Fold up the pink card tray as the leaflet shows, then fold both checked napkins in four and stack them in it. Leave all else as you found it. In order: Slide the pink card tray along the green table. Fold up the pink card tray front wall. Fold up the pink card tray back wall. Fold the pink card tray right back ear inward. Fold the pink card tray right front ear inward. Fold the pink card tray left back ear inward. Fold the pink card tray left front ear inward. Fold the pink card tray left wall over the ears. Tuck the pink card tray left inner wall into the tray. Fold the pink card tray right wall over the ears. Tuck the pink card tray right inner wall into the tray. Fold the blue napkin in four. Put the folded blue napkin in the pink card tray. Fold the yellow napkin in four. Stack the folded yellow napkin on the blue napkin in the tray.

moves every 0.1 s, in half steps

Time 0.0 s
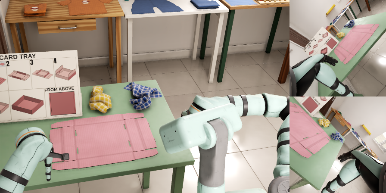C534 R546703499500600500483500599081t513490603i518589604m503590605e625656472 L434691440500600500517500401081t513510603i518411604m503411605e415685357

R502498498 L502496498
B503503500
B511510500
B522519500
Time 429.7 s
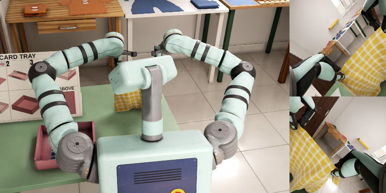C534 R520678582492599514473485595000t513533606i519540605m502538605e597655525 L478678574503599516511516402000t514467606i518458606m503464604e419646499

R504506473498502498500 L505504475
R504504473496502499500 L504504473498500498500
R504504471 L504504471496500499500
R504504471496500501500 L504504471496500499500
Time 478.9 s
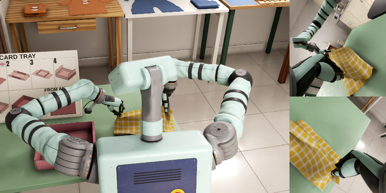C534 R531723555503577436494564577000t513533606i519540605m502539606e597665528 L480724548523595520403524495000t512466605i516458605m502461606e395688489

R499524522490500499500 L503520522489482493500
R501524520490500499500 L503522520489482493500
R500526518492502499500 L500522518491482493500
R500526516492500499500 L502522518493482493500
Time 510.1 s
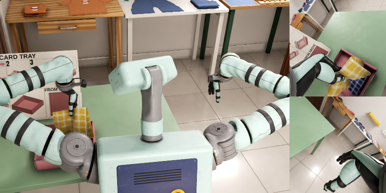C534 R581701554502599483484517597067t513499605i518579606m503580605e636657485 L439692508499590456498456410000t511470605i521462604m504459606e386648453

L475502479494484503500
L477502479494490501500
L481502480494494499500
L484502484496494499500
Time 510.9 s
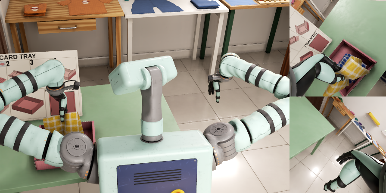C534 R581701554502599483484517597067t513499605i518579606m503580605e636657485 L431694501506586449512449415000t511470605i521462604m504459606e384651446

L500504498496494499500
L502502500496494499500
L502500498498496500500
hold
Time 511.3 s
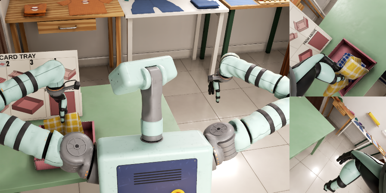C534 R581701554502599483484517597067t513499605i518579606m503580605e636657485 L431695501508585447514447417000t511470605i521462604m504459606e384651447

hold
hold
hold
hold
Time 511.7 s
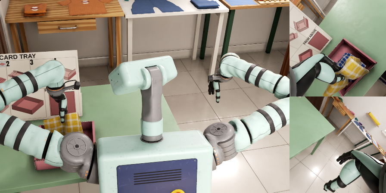C534 R581701554502599483484517597067t513499605i518579606m503580605e636657485 L431695501508585448514447416000t511470605i521462604m504459606e384651447

hold
L502498500
hold
hold
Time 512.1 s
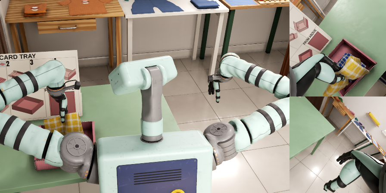C534 R581701554502599483484517597067t513499605i518579606m503580605e636657485 L432695501508585448514447416000t511470605i521462604m504459606e384651447

hold
hold
hold
hold
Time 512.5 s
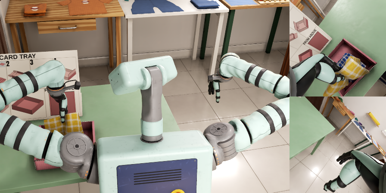C534 R581701554502599483484517597067t513499605i518579606m503580605e636657485 L432695501508585448514447416000t511470605i521462604m504459606e384651447

L500502488496498499500
L501506480490498497500
L501510480487500496500
L503512481487500496500
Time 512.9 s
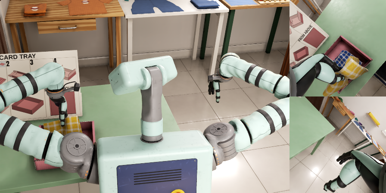C534 R581701554502599483484517597067t513499605i518579606m503580605e636657485 L432697498510581442514441420000t511470605i521462604m504459606e383652446

L503516481486500498500
L502518484486500498500
L500520488488500498500
L501522490488500498500
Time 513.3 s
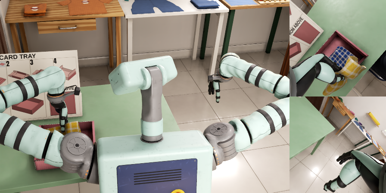C534 R581701554502599483484517597067t513499605i518579606m503580605e636657485 L433701495512574434513433427000t511470605i521462604m504459606e383652448

L501522492488500498500
L501522496490500497500
L500522500490500497500
L500520502490500499500
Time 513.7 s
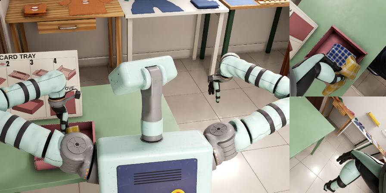C534 R581701554502599483484517597067t513499605i518579606m503580605e636657485 L433707494513567427511425434000t511470605i521462604m504459606e384653451

L499520504492500499500e505496522
L497520508492500499500
L498518512492500499500
L498516514492500497500
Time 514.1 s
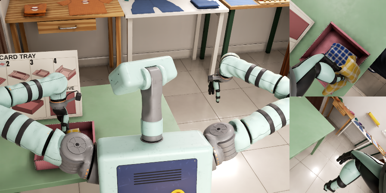C534 R581701554502599483484517597067t513499605i518579606m503580605e636657485 L432712497514561422511421440000t511470605i521462604m504459606e385653456

L496516517494500499500
L497516519494500499500
L499514518494500499500
L498510516496500499500
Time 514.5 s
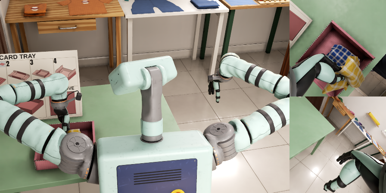C534 R581701554502599483484517597067t513499605i518579606m503580605e636657485 L432716500514557419510418444000t511470605i521462604m504459606e386654463

L497504508
L498500500i496509496
hold
Lt504480493i497510495
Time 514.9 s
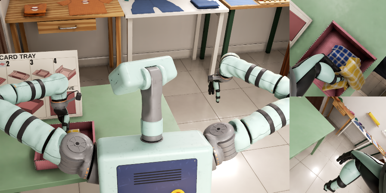C534 R581701554502599483484517597067t513499605i518579606m503580605e636657485 L431717502514556419509417444000t509470605i515460605m504458606e387654464

Li500511495
R500498498
hold
Li496510495m500508496
hold
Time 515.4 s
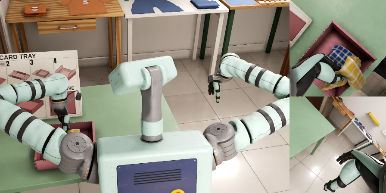C534 R581701554502599483484517597067t513499605i518579606m503580605e636657485 L431717502514556419509417444000t510469605i520461604m505458606e386654464

L500498502
L498502512498500500500
L495506521496500501500
L495510523
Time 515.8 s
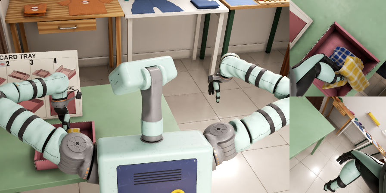C534 R581701554502599483484517597067t513499605i518579606m503580605e636657485 L431718505514555417509416446000t510469605i519461605m505458606e388654467

L497510521
L497510519500500500500
L495510519
L497510519
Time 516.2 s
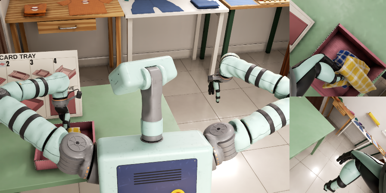C534 R581701554502599483484517597067t513499605i518579606m503580605e636657485 L430720510514554417509416447000t510469605i519461605m505458606e389656472

L496510517
L496512515
L498512514
L498510512
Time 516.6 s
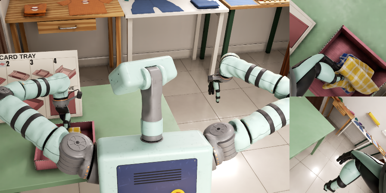C534 R581701554502599483484517597067t513499605i518579606m503580605e636657485 L429724514514554417509416447000t510469605i519461605m505458606e390657475

L497508510
L499504504
hold
hold
hold
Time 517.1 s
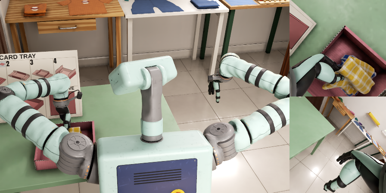C534 R581701554502599483484517597067t513499605i518579606m503580605e636657485 L429725515514554417509416446000t510469605i519461605m505458606e391658477

L500500498
L500502498t504486495i498506497m499504497
Lt503499499i499494501m499493499
Lt503511500i499482501m499486500
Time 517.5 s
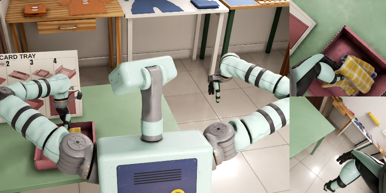C534 R581701554502599483484517597067t513499605i518579606m503580605e636657485 L429726516514554417509416446000t511468604i519457605m504454606e391658477

Lt503514500i499480501m500483500
Lt501513500i499484499m500488499
Lt500506500i499493500m500494499
L502496498i499498500
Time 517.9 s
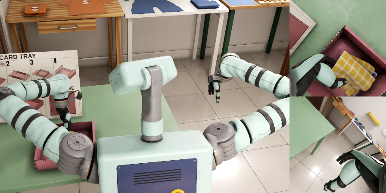C534 R581701554502599483484517597067t513499605i518579606m503580605e636657485 L429726515514554417510416446030t513482605i518439605m504440605e391658477

hold
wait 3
L498494502502500500500
L497490506504500499500
L497488508504500501500
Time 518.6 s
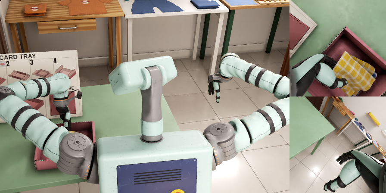C534 R581701554502599483484517597067t513499605i518579606m503580605e636657485 L429725516514556418509417445030t513482605i518439605m504440605e391658477

L497486510504500501500
L499482510508500501500
L499478508512500502500
L497476505517500504500
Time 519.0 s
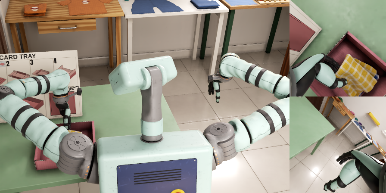C534 R581701554502599483484517597067t513499605i518579606m503580605e636657485 L428722519514561422511421440030t513482605i518439605m504440605e391657476

L499474504519500503500
L498472502519500503500
L500470500521500503500
L500468498523500505500
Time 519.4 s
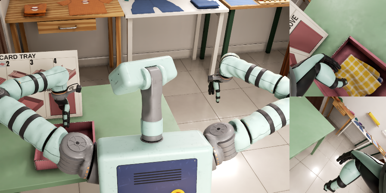C534 R581701554502599483484517597067t513499605i518579606m503580605e636657485 L428716521512572432512431429030t513482605i518439605m504440605e389654470

L501470496523500505500
L501480496514500502500
L499492496
hold
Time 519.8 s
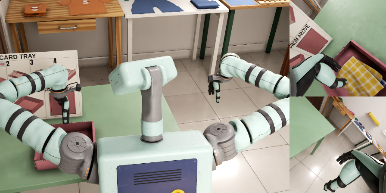C534 R581701554502599483484517597067t513499605i518579606m503580605e636657485 L428713520510580441514440421030t513482605i518439605m504440605e387653465

L500498498500500500500
L501498496
L505504479
L507510461
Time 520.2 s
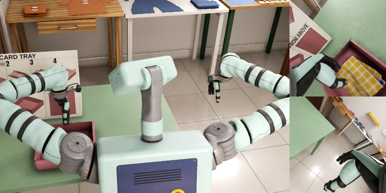C534 R581701554502599483484517597067t513499605i518579606m503580605e636657485 L429714519510580441514440421030t513482605i518439605m504440605e387654464

L510512452
L513512450
L515514447
L515516449
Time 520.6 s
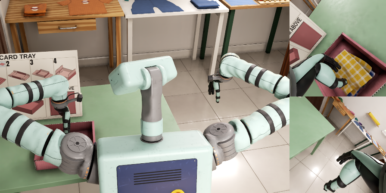C534 R581701554502599483484517597067t513499605i518579606m503580605e636657485 L431717508510580441514440421030t513482605i518439605m504440605e384655457

L516516453
L514516456
L513516462500502500500
L512516470
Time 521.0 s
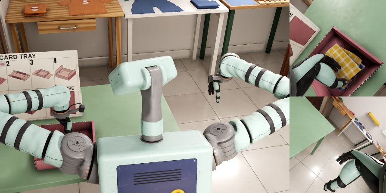C534 R581701554502599483484517597067t513499605i518579606m503580605e636657485 L434722498510580441514440421030t513482605i518439605m504440605e383656452

L507518479
L506518485
L505516489
L503514492
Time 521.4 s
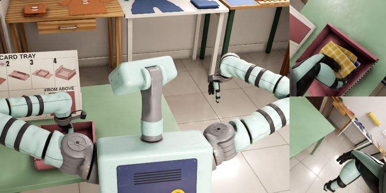C534 R581701554502599483484517597067t513499605i518579606m503580605e636657485 L436726495510580441513440421030t513482605i518439605m504440605e382657452

L501512496
L502508498
L504504499
L508500501e504492514
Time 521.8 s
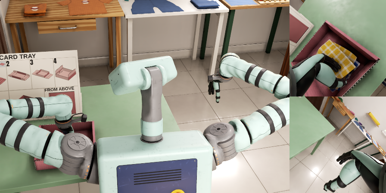C534 R581701554502599483484517597067t513499605i518579606m503580605e636657485 L436728495510580441513440421030t513482605i518439605m504440605e382658453

L512496502
L512496502
L510498501
L508498501
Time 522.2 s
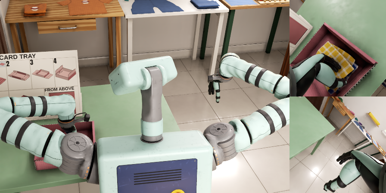C534 R581701554502599483484517597067t513499605i518579606m503580605e636657485 L439729495510580441513440421030t513482605i518439605m504440605e383656456

L506496499
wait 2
L500498498
hold
L500500500
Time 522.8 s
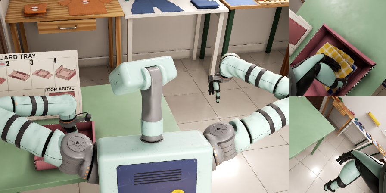C534 R581701554502599483484517597067t513499605i518579606m503580605e636657485 L440728496510580441513440421030t513482605i518439605m504440605e384656457

L500502500500498498500
L500504500
L502504500
L506500499
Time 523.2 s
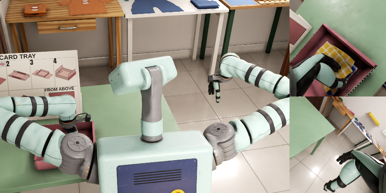C534 R581701554502599483484517597067t513499605i518579606m503580605e636657485 L440730496511580441513440421030t513482605i518440605m504440605e384657457

L508498499
L508498501
L508498501
L506496501
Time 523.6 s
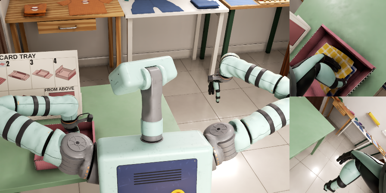C534 R581701554502599483484517597067t513499605i518579606m503580605e636657485 L442730496511580441514440421030t513482605i518440605m504440605e384657459

L506496501
hold
hold
hold
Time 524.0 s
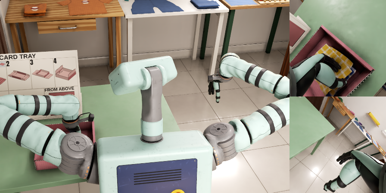C534 R581701554502599483484517597067t513499605i518579606m503580605e636657485 L443730497511580441513440421030t513482605i518440605m504440605e385656460

L504496499500498502500
L506496501500496502500
L506496503500494500500
L508496503500492500500
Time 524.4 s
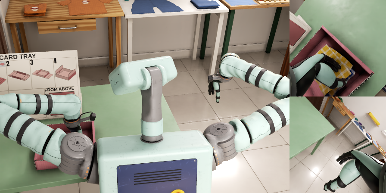C534 R581701554502599483484517597067t513499605i518579606m503580605e636657485 L444729498513580441517440422030t513482605i518440605m504440605e385656462

L508498503500492500500
L506498503500494500500
L506498503502494500500
L506498501502494500500
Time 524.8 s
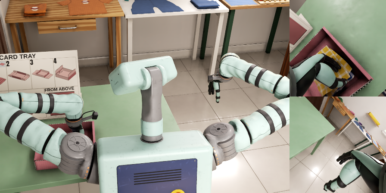C534 R581701554502599483484517597067t513499605i518579606m503580605e636657485 L446730499516580442521440423030t513482605i518440605m504440605e386656464

L504496499
hold
hold
L500498498
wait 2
L500490498
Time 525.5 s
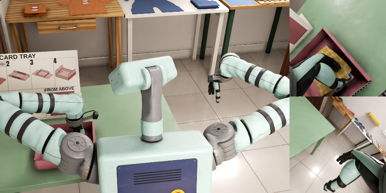C534 R581701554502599483484517597067t513499605i518579606m503580605e636657485 L446729499516580442522440423030t513482605i518440605m504440605e386656464

L500482498
L500474498
L500466500
L500458502
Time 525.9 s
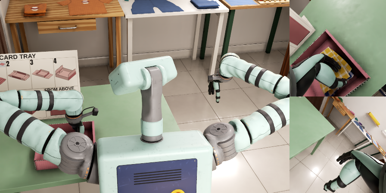C534 R581701554502599483484517597067t513499605i518579606m503580605e636657485 L446724499516580443522440423030t513482605i518440605m504440605e386654463

L501456504
L500470502
hold
hold
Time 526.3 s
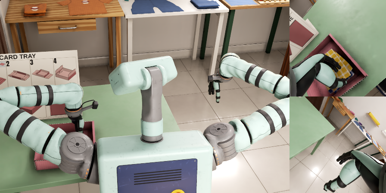C534 R581701554502599483484517597067t513499605i518579606m503580605e636657485 L446718500516580442522440423030t513482605i518440605m504440605e386652461

hold
hold
Rt500496500i500504500m500503500 L500482500500502500500t500502500i500498500m500498500
Rt500491499i500509499m500509500 L503464504502506502500t500508500i500492500m500492500
Rt500491499i500509499m500509500 L511458507504508501500t500513500i500487500m500487500
